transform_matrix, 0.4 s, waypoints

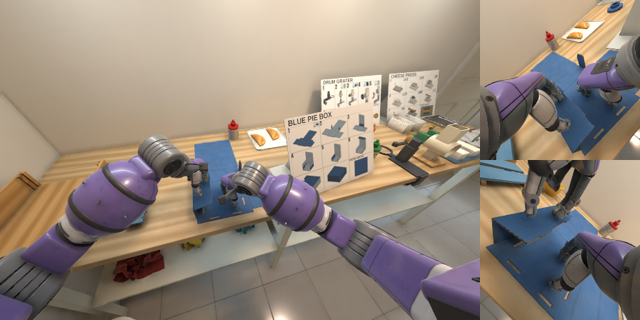R 499 -69 17, 0 1 -100, 96 26 0, 45, tips 16 18 124, 21 78 125, 4 78 125, -13 78 122. L 511 21 94, -10 -6 -99, -96 27 8, 46, tips 15 -16 124, 21 -77 125, 4 -78 125, -10 -37 59. Base. Camera 146 -20 508, 73 -18 -66, -24 -97 0
right matrix: -0.263 0.965 0.000 0.499 0.965 0.263 0.006 -0.069 0.006 0.002 -1.000 0.017; gripper: 0.045; thumb: 0.016 0.018 0.124; index: 0.021 0.078 0.125; middle: 0.004 0.078 0.125; ring: -0.013 0.078 0.122
left matrix: -0.262 -0.960 -0.102 0.511 -0.961 0.269 -0.063 0.021 0.088 0.082 -0.993 0.094; gripper: 0.046; thumb: 0.015 -0.016 0.124; index: 0.021 -0.077 0.125; middle: 0.004 -0.078 0.125; ring: -0.010 -0.037 0.059
base: 0.000 0.000 0.000

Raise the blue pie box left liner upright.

right matrix: -0.263 0.965 -0.018 0.496 0.965 0.263 0.000 -0.069 0.004 -0.018 -1.000 0.000; gripper: 0.044; thumb: 0.016 0.020 0.124; index: 0.021 0.075 0.125; middle: 0.004 0.083 0.126; ring: -0.012 0.078 0.122
left matrix: -0.262 -0.959 -0.107 0.514 -0.960 0.270 -0.075 0.065 0.101 0.083 -0.991 0.108; gripper: 0.047; middle: 0.004 -0.077 0.125
